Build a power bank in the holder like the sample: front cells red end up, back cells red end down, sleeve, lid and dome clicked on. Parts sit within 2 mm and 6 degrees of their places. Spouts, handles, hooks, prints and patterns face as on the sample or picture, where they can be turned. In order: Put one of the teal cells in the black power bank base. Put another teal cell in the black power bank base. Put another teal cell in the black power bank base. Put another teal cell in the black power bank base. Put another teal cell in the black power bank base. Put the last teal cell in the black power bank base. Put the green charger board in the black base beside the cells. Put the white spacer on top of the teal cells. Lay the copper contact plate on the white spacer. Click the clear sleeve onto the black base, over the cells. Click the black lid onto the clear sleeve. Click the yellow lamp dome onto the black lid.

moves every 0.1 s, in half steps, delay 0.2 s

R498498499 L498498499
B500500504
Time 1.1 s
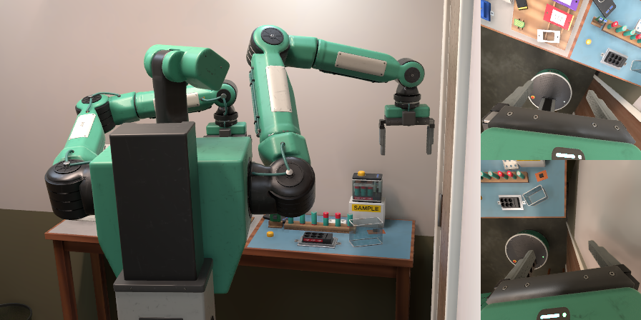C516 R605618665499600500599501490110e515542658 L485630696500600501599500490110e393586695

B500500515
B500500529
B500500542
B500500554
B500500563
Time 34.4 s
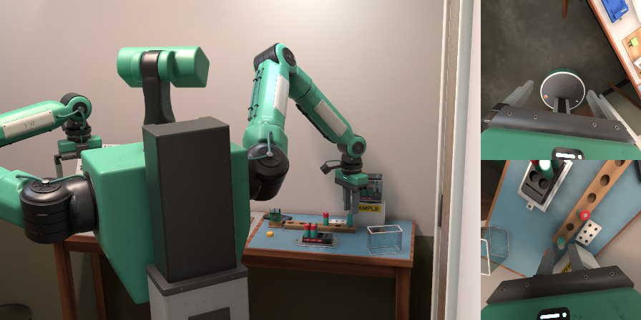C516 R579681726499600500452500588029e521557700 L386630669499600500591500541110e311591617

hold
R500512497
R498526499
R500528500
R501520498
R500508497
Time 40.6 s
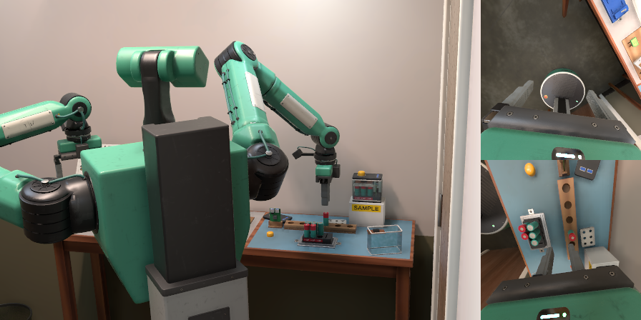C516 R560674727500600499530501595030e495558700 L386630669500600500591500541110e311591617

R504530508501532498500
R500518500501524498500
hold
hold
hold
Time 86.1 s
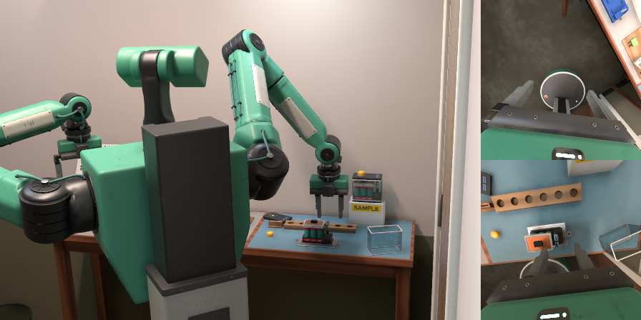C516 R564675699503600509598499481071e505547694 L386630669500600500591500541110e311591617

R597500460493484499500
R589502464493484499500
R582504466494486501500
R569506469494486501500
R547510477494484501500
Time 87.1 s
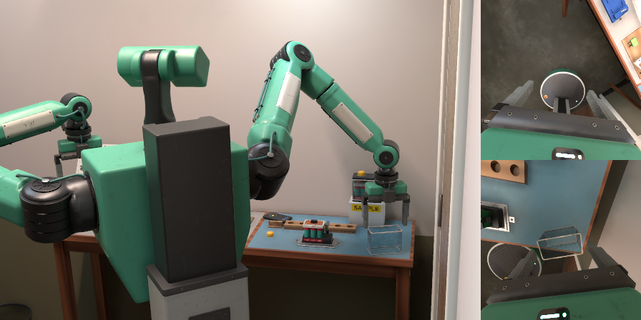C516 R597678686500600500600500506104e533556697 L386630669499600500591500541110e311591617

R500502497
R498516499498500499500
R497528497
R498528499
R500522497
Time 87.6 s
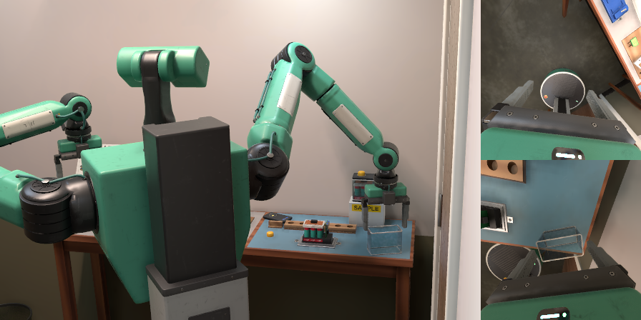C516 R597682686500600499600500505104e535558697 L386630669499600500591500541110e311591617

R500510497
hold
R498498499
R498498499500500500460
R500498497500500500460
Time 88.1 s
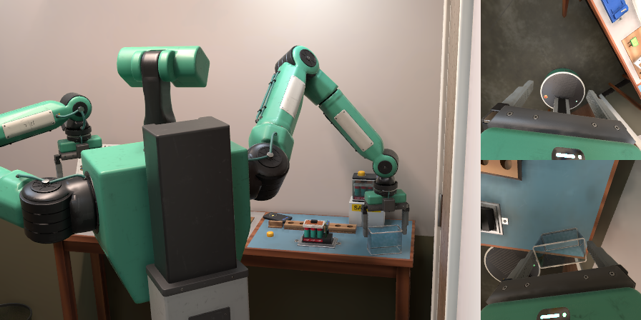C516 R597685686500600499600500505104e537560698 L386630669499600500591500541110e311591617

R500498497500500500460
R500498497500500500490
R500494497500500500490
R500478497500500500490
R496460499e477478494
R485444503500504500500
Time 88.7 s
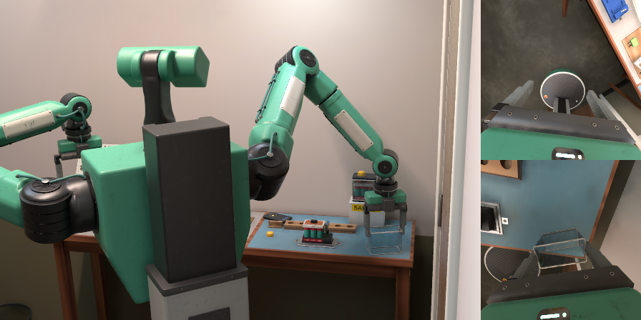C516 R597684686500600499600500506092e535559698 L387630669499600500591500541110e311591617

R471438510500506500500
R452446518500510500500
R436458525500512500500
R425468529500514500500
R417476533502514501500
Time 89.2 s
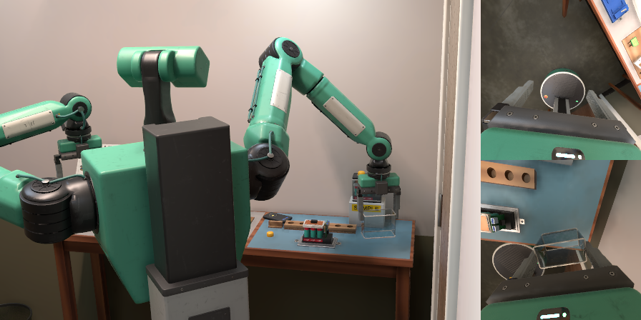C516 R589670690500600499600500499092e518552697 L386630669499600500591500541110e311591617

R415484534502514501500e409494495
R414488536500514500500e408498492
R417490533499512502500
R422492532500512503500
R430498529502514501500
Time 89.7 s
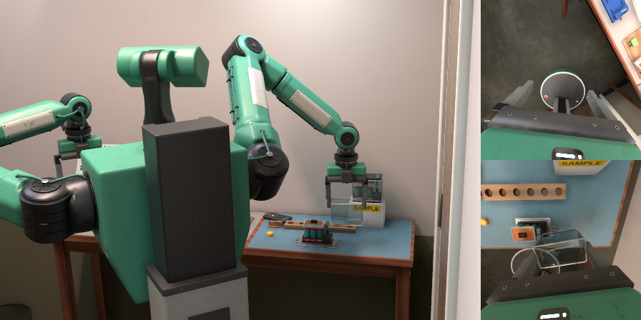C516 R566666700501600499599499486092e492551696 L386630669499600500591500541110e311590617

R443502523500514500500
R462504515500512500500
R480506509502512501500
R492504501
hold
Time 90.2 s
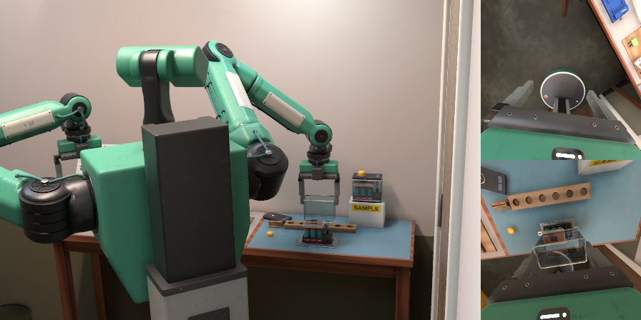C516 R551666706500600499596500474092e478554694 L386630669500600500591500541110e311590617

R501498498500500500500
hold
R501500498
R503506500
R503512500
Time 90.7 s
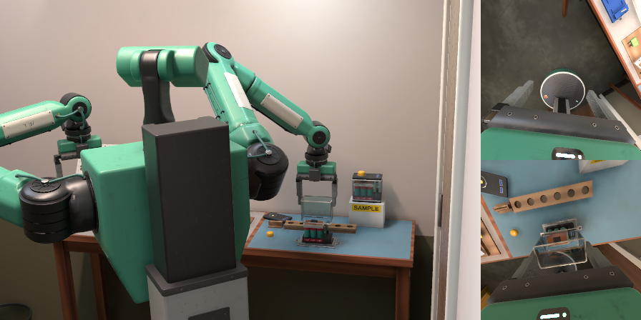C516 R550667706500600499596500472092e478554694 L386630669500600500591500541110e311590617

R501518498e506510508
R500522500e508512509
R500530500e509516515
R501534498e509520518
R500530497e509518515
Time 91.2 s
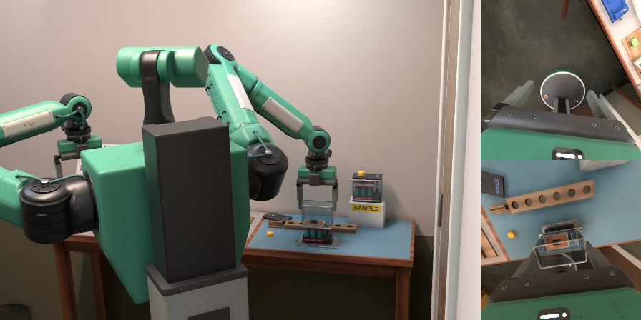C516 R550672707500600499596500472092e481557697 L386630669500600500591500541110e311591617

R500520497e505512509
R500508497e502508504
Re499504502
hold
hold
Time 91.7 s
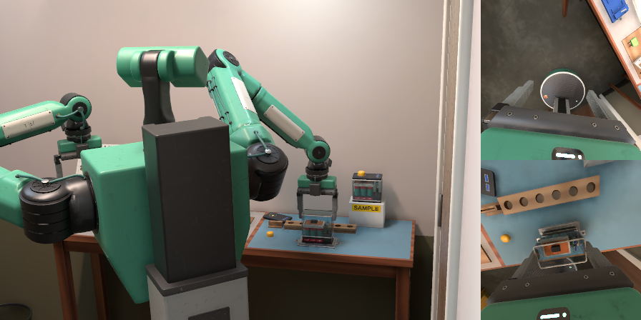C516 R550678707500600499596500472092e483560699 L386630669499600500591500541110e311591617

R500500497500502500500
R500502497
R498504499
R500506500
R501508498
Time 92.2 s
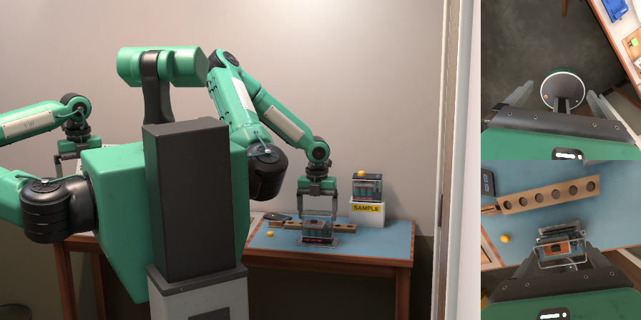C516 R550679707500600499596500471092e483560699 L386630669499600500591500541110e311591617

R501508498501500498500
R500508497
R501506498
R501508498
R501508498
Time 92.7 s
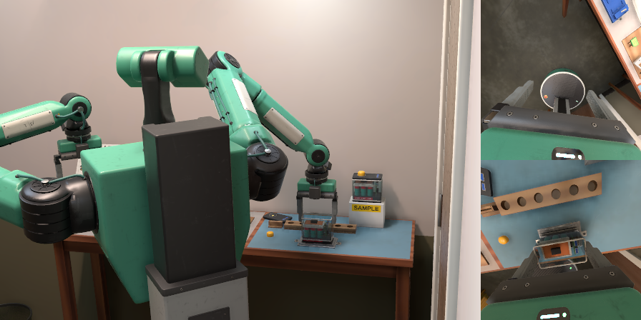C516 R550681707500600499596499471092e483562700 L386630669500600500591500541110e311591617

R501512498
R501518498
R501524498
R501534498
R501542498
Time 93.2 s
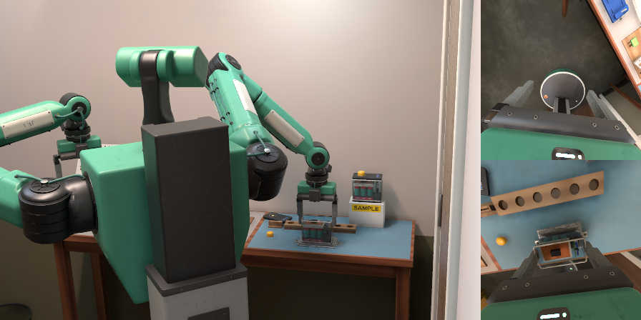C516 R550683707500600499596500471092e484563701 L386630668500600500591500541110e311591617

R501548498e516524515
R501552498
R501550498
R501538498
R501520498
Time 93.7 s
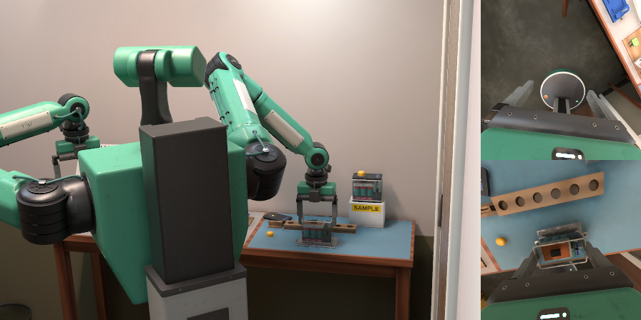C516 R550683707500600501596500471092e486563702 L386630668500600501591500541110e311591618

R501506498
R501494498
R503492497
hold
hold
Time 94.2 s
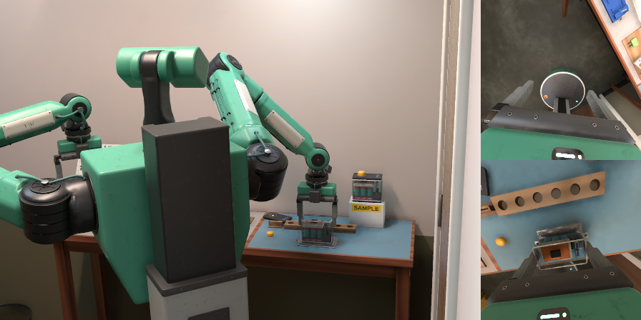C516 R550683707500600499596500471092e484563701 L386630669499600500591500541110e311591617

hold
hold
R500498497500500500500
hold
hold
hold
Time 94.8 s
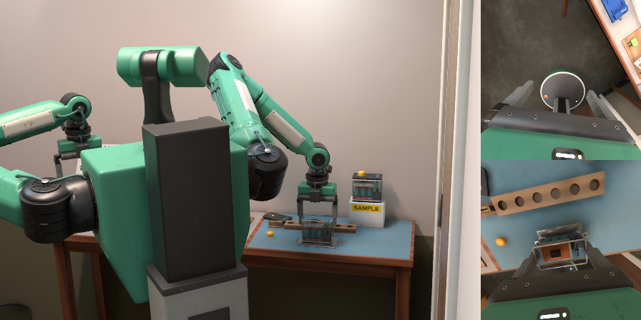C516 R550683707500600500596500471092e485562701 L386630669499600500591500541110e311590617

R500498497
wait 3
R500496497500500500510
R500496497500500500507
hold
R500486497
R501468498
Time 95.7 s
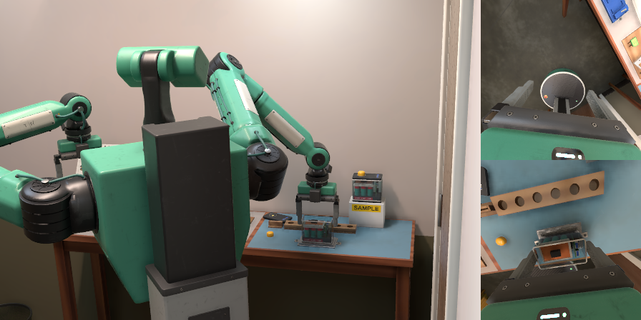C516 R550683707500600500596500471099e485562701 L386630669499600500591500541110e311591617

R500448500
R497436500
R490438515500492500500
R479452535502478501463e473480476
R470470556503470503500e480488484
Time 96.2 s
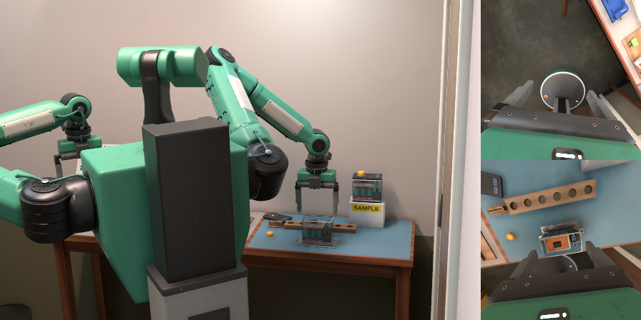C516 R549670708500600500596500474099e478556695 L386630669499600500591500541110e311591617

R464488566503468503500e482502493
R463502571503466503500e486510501
R460510571503464503500e492514506
R462514569503466503500
R462516569506466502500
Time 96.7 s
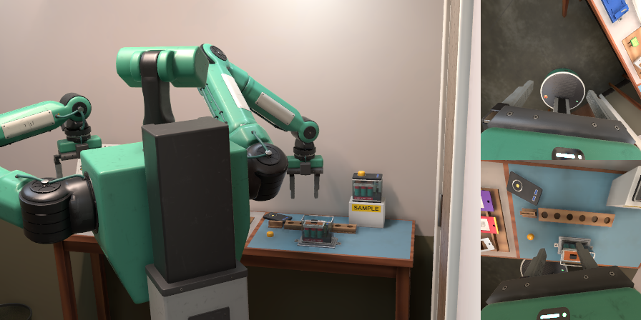C516 R540667727497600502600503505062e474556693 L386630669500600500591500541110e311591617

R463520568506466502500
R463524568506466502500
R465530565506466502500e509528520
R467536563506466502500e512530523
R472542557506466502500
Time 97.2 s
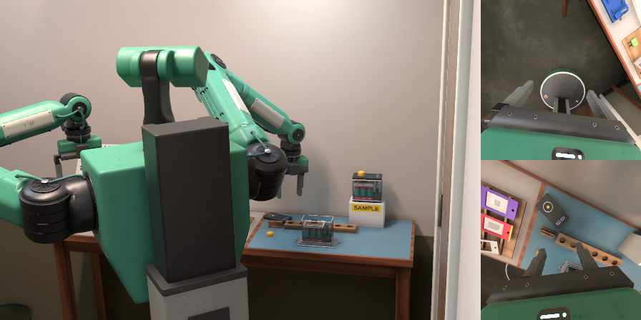C516 R529674746494600504593504537062e474562697 L386630669500600500591500541110e311591617

R475548547507468501500e497554526
R481552533507468501500e481568523
R485554521507466501500e478572521
R491546514507466501500e479566516
R496532505507466501500e491542511
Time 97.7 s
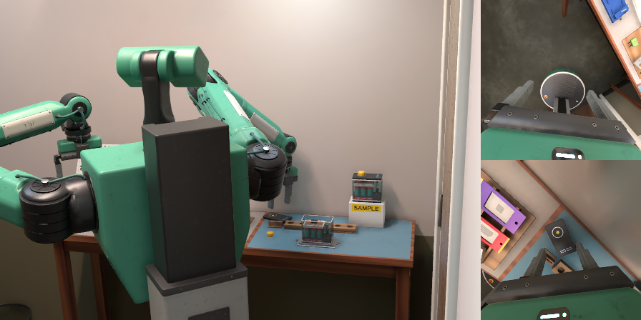C516 R523688758491599507576502565062e473577704 L386630669500600500591500541110e311591617

R500516500504476501500
R501504498503490500500
hold
hold
R500500497
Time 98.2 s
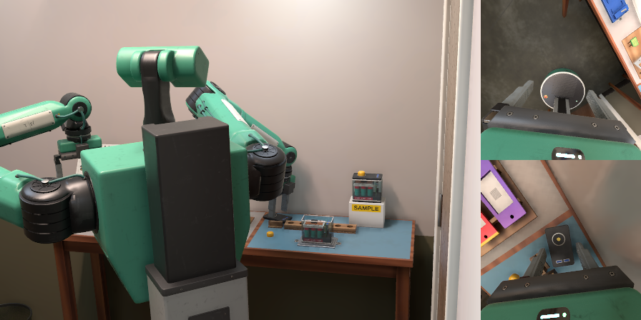C516 R523693759490599509563499578062e472582705 L386630669499600500591500541110e311591617

R500506497
R500514497499500502500
R500514497
R500510497
R500504497
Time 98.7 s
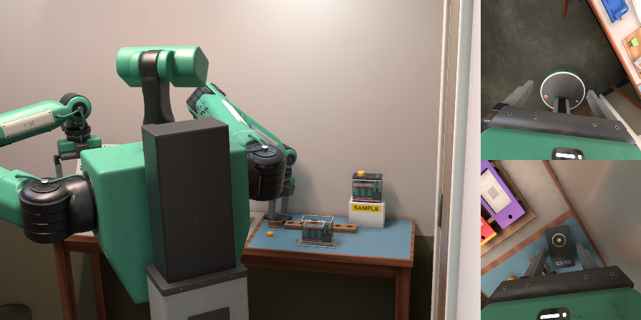C516 R522696759489599509563500578062e473584706 L386630669500600500591500541110e311591617

hold
R501498498500502500460
R501498498500502500460
R500498497500500500460
R500498497500500500490
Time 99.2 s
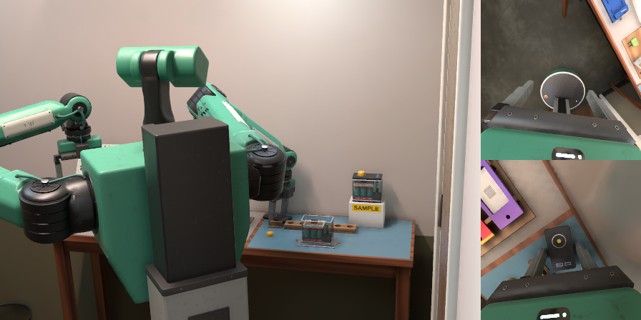C516 R522696759489599509564500577049e473584706 L386630669500600500591500541110e311591617

R500496497500500500490
R501482496500500500490
R505464491500498500500
R516452471500494500500
R526448449500490500500
R536452434500488500500
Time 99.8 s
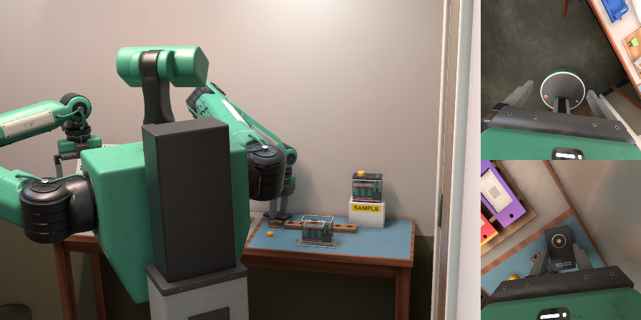C516 R523692757489599508563500578049e472579704 L386630669500600500591500541110e311591617

R541460425500486500500
R544464417500484500500e523454488
R547464414498484499500e526454487
R547466414498486499500
R547470414500486500500
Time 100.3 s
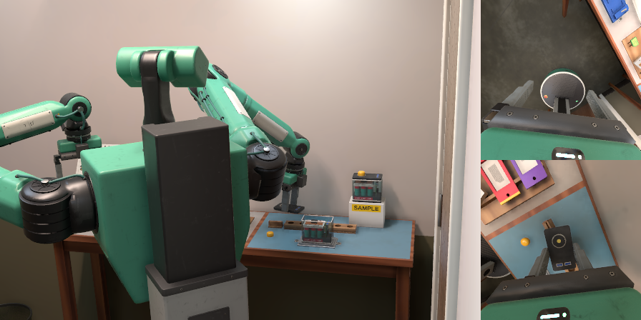C516 R534680737488599507552500586049e477565700 L386630669500600500591500541110e311591617

R545474416500484500500
R544478417498484499500
R539488426497486500500e538476495
R535496435499486502500e542482498
R524506455500486500500
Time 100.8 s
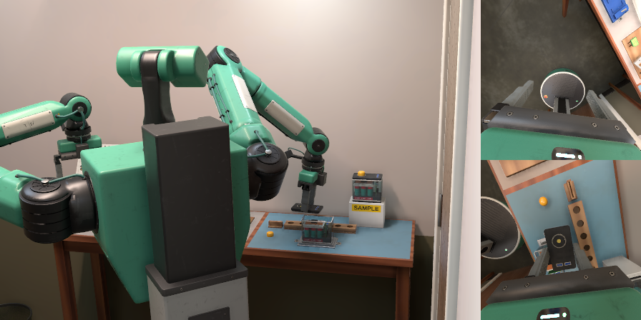C516 R546673715488599505539500592049e487555697 L386630669500600500591500541110e311591617

R512512476500486500500
R503510490
hold
hold
hold
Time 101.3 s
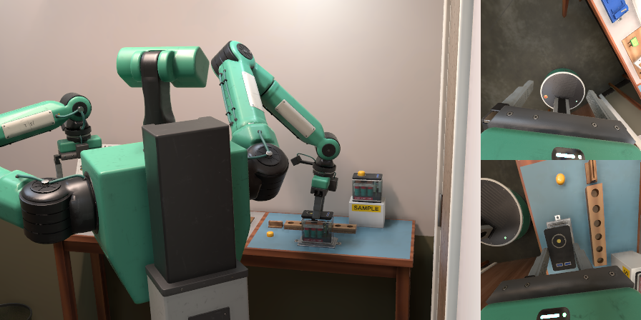C516 R550675706486599504529501596049e492555698 L386630669499600500591500541110e311591617

hold
R500500500
R499504502
R500508500
R501510498
R501512498
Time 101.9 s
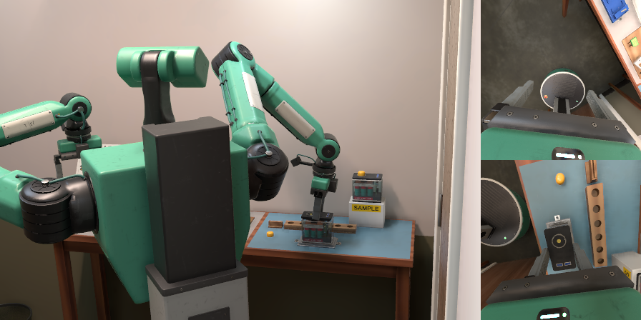C516 R550676707486599504529501596049e493555699 L386630669499600500591500541110e311591617

R500518497
R498526499
R500536500
R500542500
R500546500
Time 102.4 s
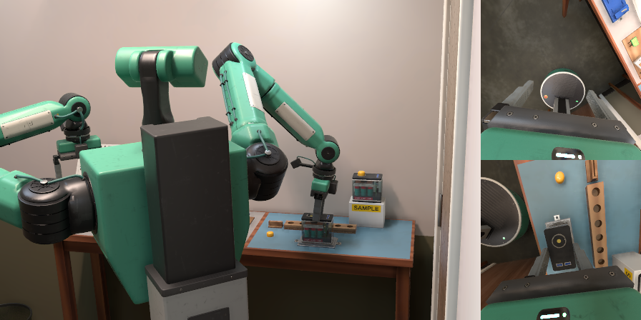C516 R550677707487599504529500596049e494556700 L386630668500600501591500541110e311591617

R500548500
hold
R500536500
R500522500
R500510500
